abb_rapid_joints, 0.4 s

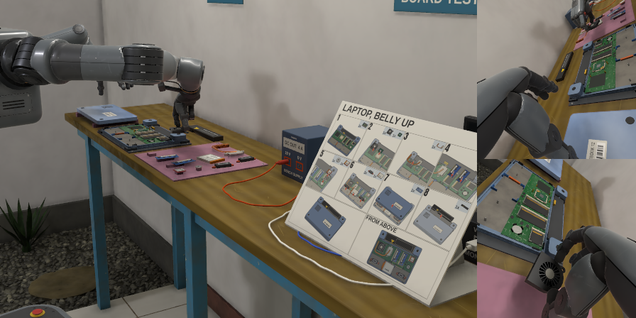R joints 59 78 -64 115 97 -46 -17, 552 -172 62, 0 -1 -100, 46 89 -1, 24, tips 16 19 108, 26 74 109, 6 44 67, -13 42 59. L joints 30 70 -14 91 115 -71 -53, 590 319 124, 11 -24 -97, -38 89 -26, 96, tips 17 13 122, 29 -106 123, 6 -107 125, -18 -107 121. Torso joints 568. Base. Camera -518 -1682 490, 63 73 -27, 76 -65 0
T_ROB_R: MoveAbsJ [59.2,78.2,-63.7,115.5,97.5,-46.2,-17.4], vmax, fine, tool0;
T_ROB_R: g_MoveTo 24.2;
T_ROB_R: Set_thumb [16.3,18.7,108.1];
T_ROB_R: Set_index [26.5,74.3,109.3];
T_ROB_R: Set_middle [5.6,44.5,66.5];
T_ROB_R: Set_ring [-13.5,42.3,58.6];
T_ROB_L: MoveAbsJ [30.0,70.5,-14.4,91.2,115.3,-71.3,-53.1], vmax, fine, tool0;
T_ROB_L: g_MoveTo 96.0;
T_ROB_L: Set_thumb [16.9,12.7,122.0];
T_ROB_L: Set_index [29.1,-106.0,123.5];
T_ROB_L: Set_middle [5.6,-106.9,124.6];
T_ROB_L: Set_ring [-18.0,-107.0,121.0];
Set_torso [567.9];
Set_base [0.0,0.0,0.0];

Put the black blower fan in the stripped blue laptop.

T_ROB_R: MoveAbsJ [61.0,72.2,-68.1,121.6,68.6,-46.5,22.6], vmax, fine, tool0;
T_ROB_R: g_MoveTo 9.3;
T_ROB_R: Set_thumb [18.3,28.7,105.1];
T_ROB_R: Set_index [25.5,64.3,105.3];
T_ROB_R: Set_middle [5.6,44.5,63.5];
T_ROB_R: Set_ring [-13.5,42.3,56.6];
T_ROB_L: MoveAbsJ [30.0,70.4,-14.4,91.1,115.3,-71.3,-53.2], vmax, fine, tool0;
